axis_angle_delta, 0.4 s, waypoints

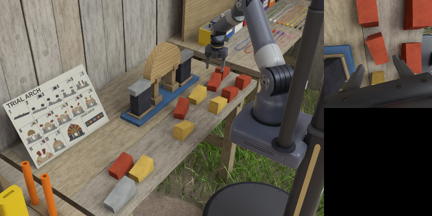R 492 -303 123, 0 1 -100, -97 -22 0, 69. Base. Camera -348 1350 1197, 47 -66 -59, -81 -59 1

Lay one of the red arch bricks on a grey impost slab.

position: -0.1 -1.1 -3.5; rotation: -0.29 -0.20 0.94 0.9
base: 0.0 0.0 0.0
